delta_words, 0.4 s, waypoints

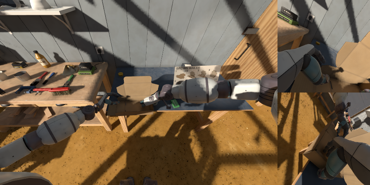R 93 687 462, 7 93 35, -99 9 -5, 68, tips 21 17 153, 30 111 154, 6 100 154. L -192 661 506, 85 44 30, 29 8 -95, 49, tips 21 -24 153, 30 -93 154, 6 -94 154. Base. Head 0 49. Camera 1518, 0 75 66, 100 0 0

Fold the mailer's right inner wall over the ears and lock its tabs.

R right 8 down 16 tipright 3 close 19t500499500i502475499m500500500 L left 37 up 4 away 11 tipnear 4 ccw 9 tipright 2 close 17t501485498i500513499m500510499 B500500500 E501500
